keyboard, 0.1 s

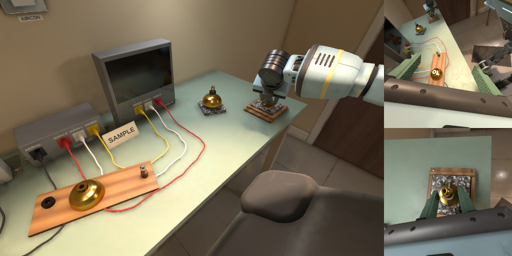R 301 365 614, 31 81 50, 85 0 -53, 39. L -284 136 65, 71 51 49, 29 42 -86, 110. Base. Camera 1219, 0 64 77, 100 0 0

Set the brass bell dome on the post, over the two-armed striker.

R> a3 r16 s5
